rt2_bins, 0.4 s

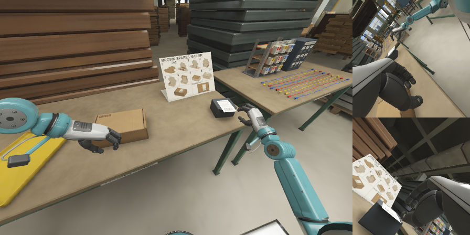R 514 -449 941, 84 -10 -53, 53 -7 85, 23, tips 15 28 124, 21 66 126, 4 66 126. L 448 149 972, 9 -4 -100, -10 99 -5, 30, tips 15 -24 124, 21 -69 125, 4 -70 125. Base. Head -15 42. Camera 165 -22 1326, 71 -19 -67, -26 -97 0

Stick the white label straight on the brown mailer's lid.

0 155 125 100 126 128 126 193 128 128 128 128 128 128 128 128 128 128 128 128 128 128 128 173 128 128 128 128 128 128 128 128 128 128 128 128 128 128
